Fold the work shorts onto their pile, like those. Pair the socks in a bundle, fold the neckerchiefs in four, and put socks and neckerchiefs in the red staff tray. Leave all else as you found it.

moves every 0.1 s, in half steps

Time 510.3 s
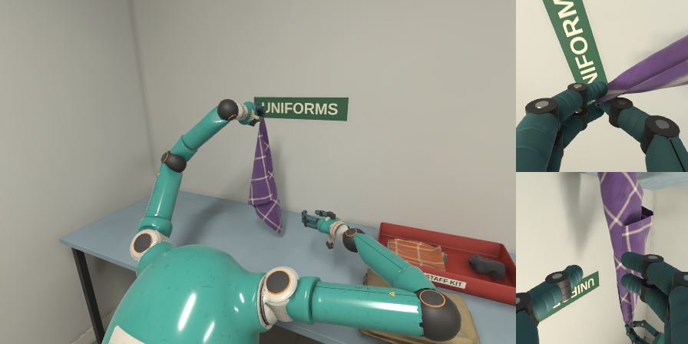C518 R547625493462509592408500462036t500473646i512526647m488526647e585618366 L500539550545521587461592498000t500505646i512497646m488496648e418576510

hold
hold
hold
hold
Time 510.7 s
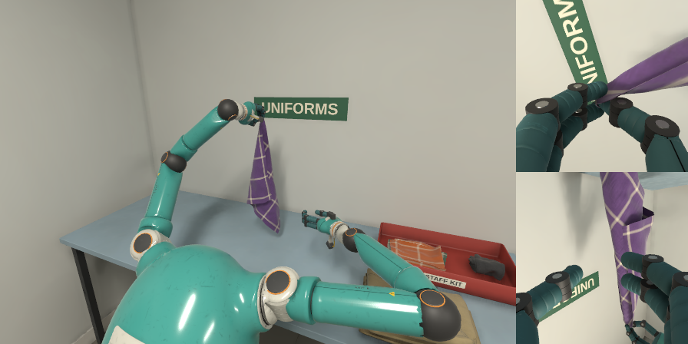C518 R547625493462509592408500462036t500473646i512526647m488526647e585618366 L500539550545521587461592498000t500505646i512497646m488496648e418576510

hold
hold
hold
hold
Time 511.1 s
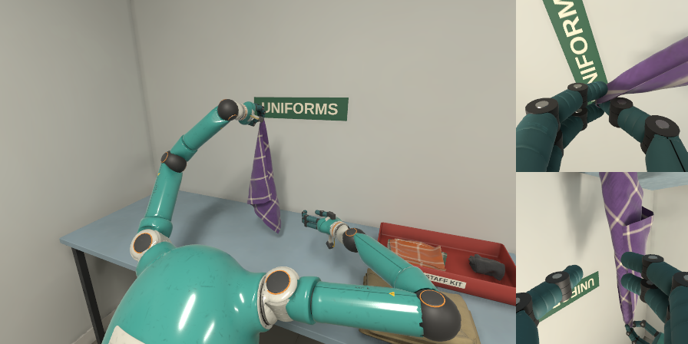C518 R547625493462509592408500462036t500473646i512526647m488526647e585618366 L500539550545521587461592498000t500505646i512497646m488496648e418576510

hold
hold
hold
hold
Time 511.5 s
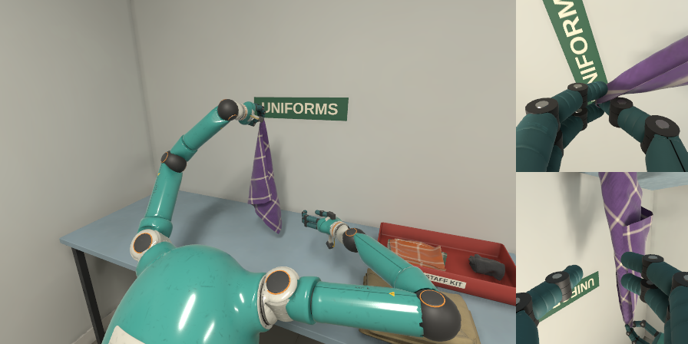C518 R547625493462509592408500462036t500473646i512526647m488526647e585618366 L500539550545521587461592498000t500505646i512497646m488496648e418576510

hold
hold
hold
hold
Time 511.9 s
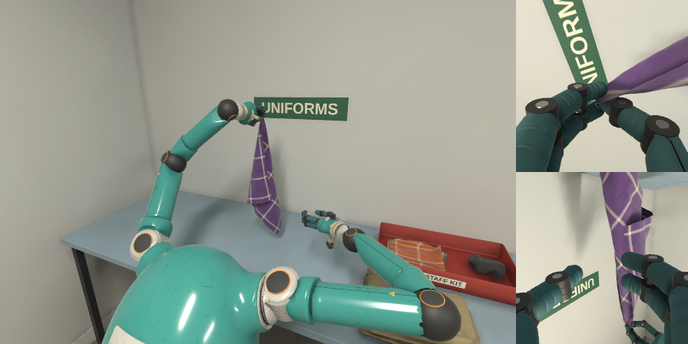C518 R547625493462509592408500462036t500473646i512526647m488526647e585618366 L500539550545521587461592498000t500505646i512497646m488496648e418576510

hold
hold
hold
R504498500496498499500 L503500499498504499500
R508494501491496496500 L505500498499508497500
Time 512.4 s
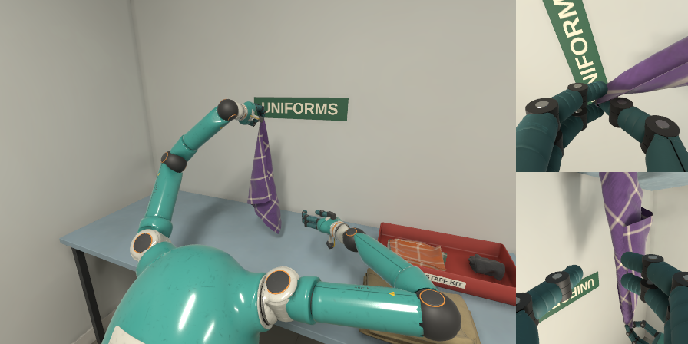C518 R547625493461510592408500461036t500473646i512526647m488526647e585617366 L500539550546521586461592498000t500505646i512497646m488496648e418576511

R514492503488494493500 L508500497498514495500
R517490505484494492500 L512500496496518494500
R517490505482494491500 L515498495496520494500
R517492507480494490500 L515498495496520494500
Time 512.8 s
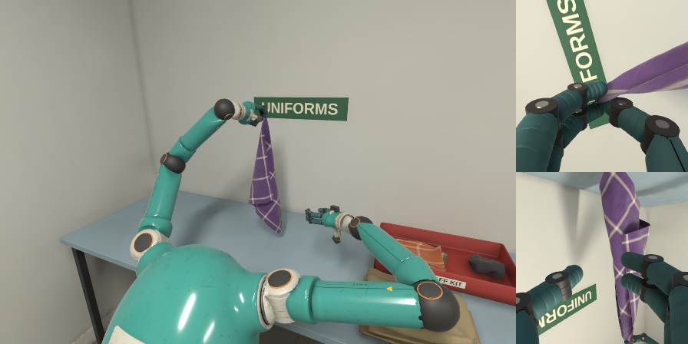C518 R550624493458523588410500457036t500473646i512526647m488526647e585613368 L503539549557521579465594501000t500505646i512497646m488496648e416578513

R516492508482494491500 L517500494496520494500
R513496510483492493500 L517500494494520493500
R510498513489490496500 L517500494493520495500
R508498514495486496500 L518500492493520495500
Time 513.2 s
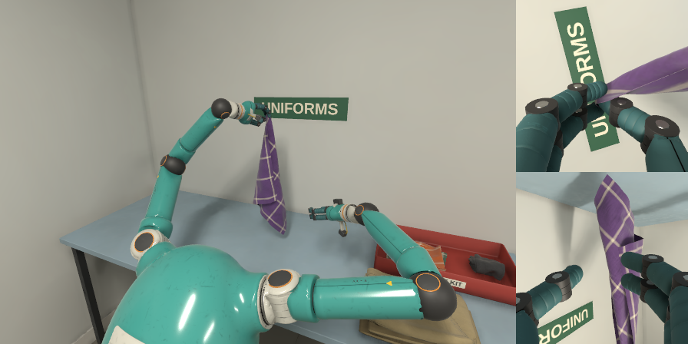C518 R553623495454535582413500451036t500473646i512526647m488526647e587612374 L507539547569521569469595501000t500505646i512497646m488496648e415580515

R506498513497484497500 L521500491493520495500
R508500514497484497500 L523500492493520497500
R509500516496486499500 L523500492493522497500
R509500516498486499500 L525500491493522495500
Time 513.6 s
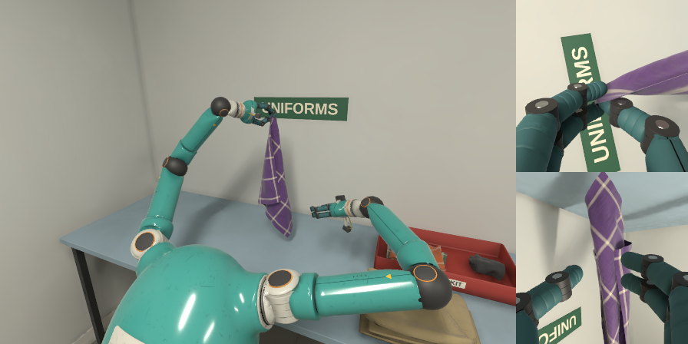C518 R555623498446538575419500441036t500473646i512526647m488526647e589612380 L512539545579523556472596501000t500505646i512497646m488496648e417582516

R509500516499486497500 L525502491493520495500
R509500516497486497500 L526502489493520495500
R509498516497486497500 L528502489493520495500
R508498518496486499500 L528502489493520495500
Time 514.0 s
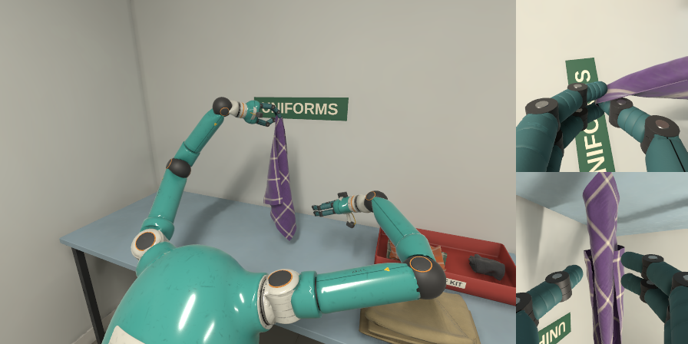C518 R556623501440540569425501434036t500473646i512526647m488526647e591612388 L517539543587522544475597500000t500505646i512497646m488496648e420585517

R510500519496486499500 L529502488493520495500
R510500517497486497500 L529502488493520497500
R509500516499486497500 L528502489493518497500
R505500515498488499500 L525502491495516496500
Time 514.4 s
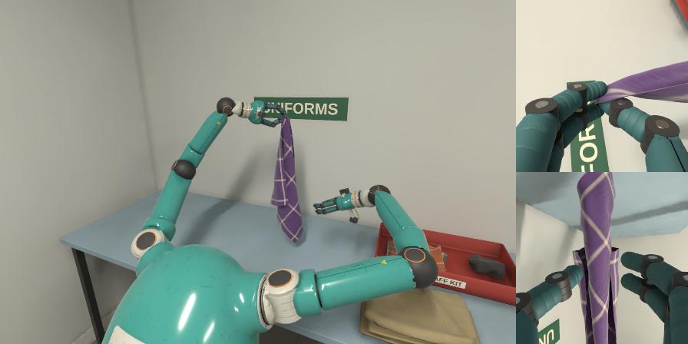C518 R558623505433543561433500426036t500473646i512526647m488526647e591612397 L524540540593522530478597498000t500505646i512497646m488496648e425587518

R505500510498492499500 L520502493497512497500
R505500509498496499500 L513500494496508499500
R503500503500498500500 L506500496
hold
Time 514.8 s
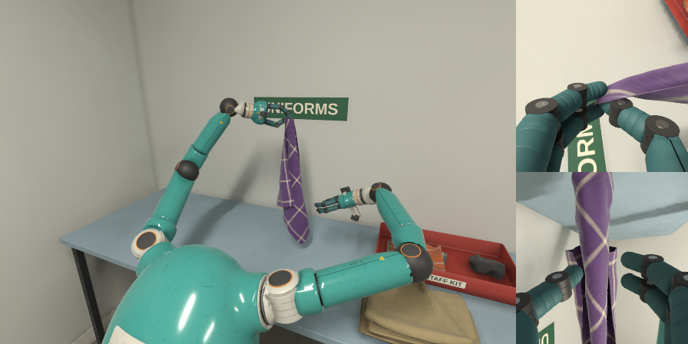C518 R559623507430544557437500422036t500473646i512526647m488526647e592613401 L527540538595521522479598497000t500505646i512497646m488496648e427587518

R500500500
hold
hold
hold
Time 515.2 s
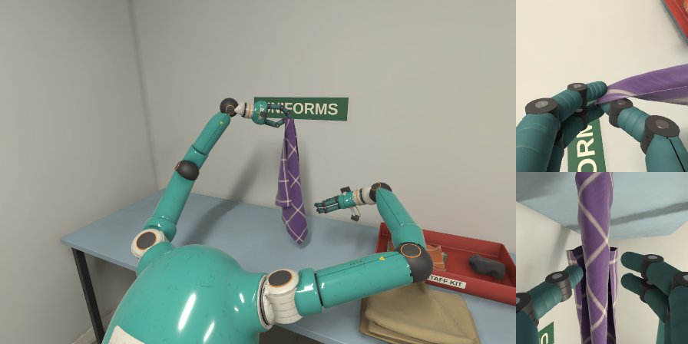C518 R559623507430543557437500422036t500473646i512526647m488526647e592613401 L528540538595521522479598497000t500505646i512497646m488496648e427587518

hold
hold
hold
hold
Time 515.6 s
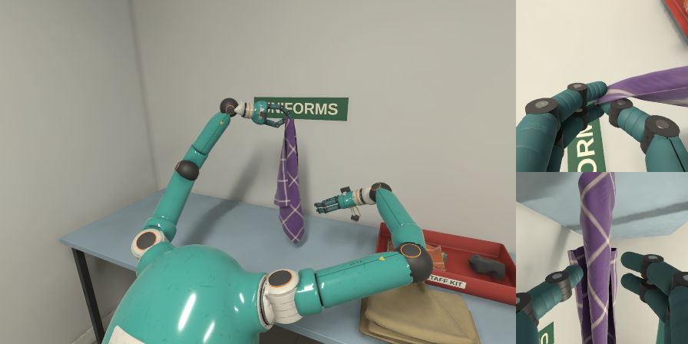C518 R559623507430543557437500422036t500473646i512526647m488526647e592613401 L527540538595521522479598497000t500505646i512497646m488496648e427587518

hold
hold
hold
hold
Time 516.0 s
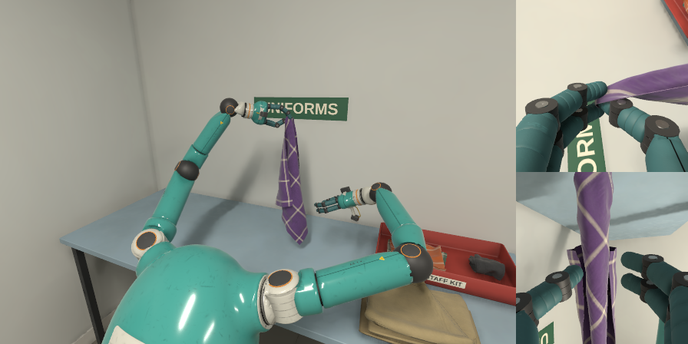C518 R559623507430543557437500422036t500473646i512526647m488526647e592613401 L527540538595521522479598497000t500505646i512497646m488496648e427587518

hold
hold
hold
hold
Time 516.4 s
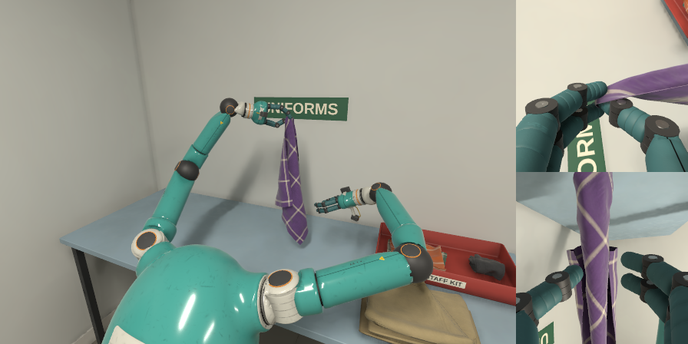C518 R559623507430543557437500422036t500473646i512526647m488526647e592613401 L527540538595521522479598497000t500505646i512497646m488496648e427587518

hold
hold
hold
hold
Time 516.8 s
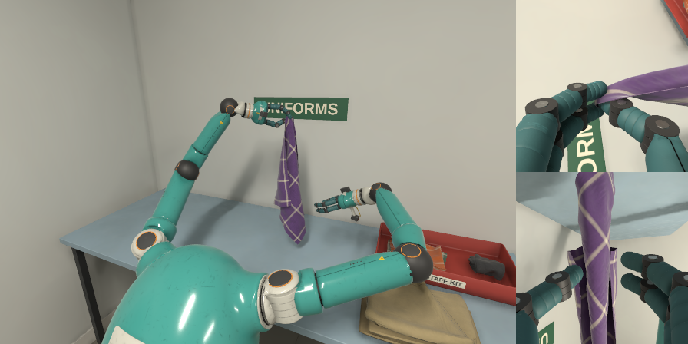C518 R559623507430543557437500422036t500473646i512526647m488526647e592613401 L527540538595521522479598497000t500505646i512497646m488496648e427587518

hold
hold
hold
hold
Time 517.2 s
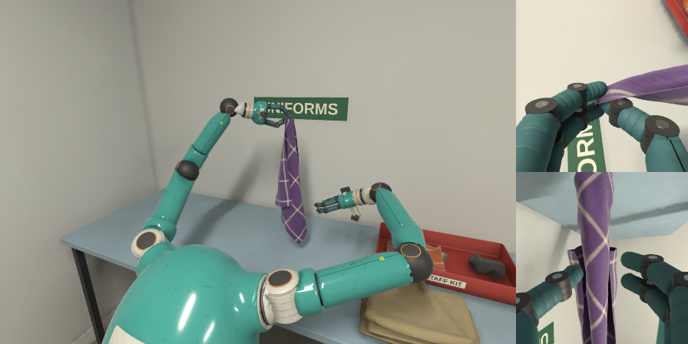C518 R559623507430543557437500422036t500473646i512526647m488526647e592613401 L527540538595521522479598497000t500505646i512497646m488496648e427587518

hold
hold
R492502499
R483504500500502500500e502508494
